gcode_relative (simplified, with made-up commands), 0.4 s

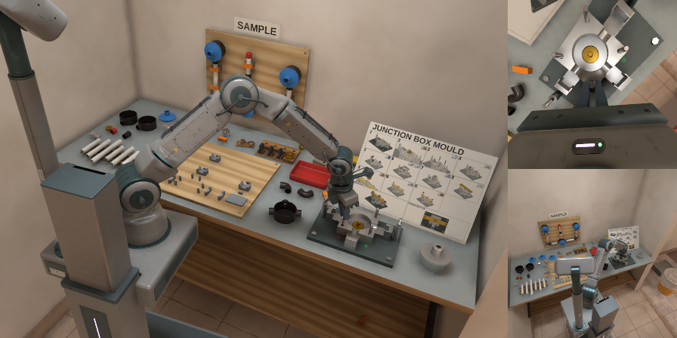R 352 -559 944, 14 -19 -97, -78 -63 1, 9. Base. Camera -753 -588 1868, 78 24 -58, 32 -95 4

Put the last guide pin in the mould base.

G91 G1 X-0.8 Y0.3 Z-3.4 A0.0 B0.0 C0.0 S0.0
